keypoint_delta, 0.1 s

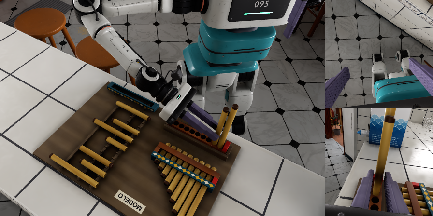R 184 662 453, 80 34 -49, -52 0 -86, 23. L 457 468 693, 0 100 0, -99 0 -17, 128. Base. Camera 1668, 3 77 63, 100 -4 0

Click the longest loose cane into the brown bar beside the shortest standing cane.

R499500500502500506496500495 B500500500
